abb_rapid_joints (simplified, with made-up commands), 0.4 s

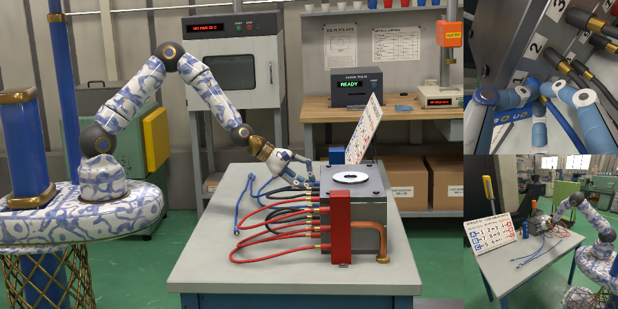R joints -30 43 -33 112 -9 -20 -147, 685 5 956, 79 -11 -60, -60 7 -80, 6, tips 0 -10 141, 9 3 145, -12 5 146. Torso joints 560. Base. Camera 535 -1761 1525, -4 97 -26, 100 3 -6
MoveAbsJ [-30.4,42.5,-32.8,111.6,-9.3,-20.4,-147.3], v10, fine, tool0;
g_MoveTo 5.6;
Set_thumb [0.0,-10.4,141.3];
Set_index [8.8,2.6,144.9];
Set_middle [-12.0,4.6,145.9];
Set_torso [559.9];
Set_base [0.0,0.0,0.0];

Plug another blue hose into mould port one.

MoveAbsJ [-30.1,43.0,-32.7,110.9,-9.4,-20.7,-147.1], v10, fine, tool0;
g_MoveTo 0.0;
Set_thumb [0.0,-7.9,139.6];
Set_index [0.7,-0.4,140.4];
Set_middle [-3.6,1.1,141.5];
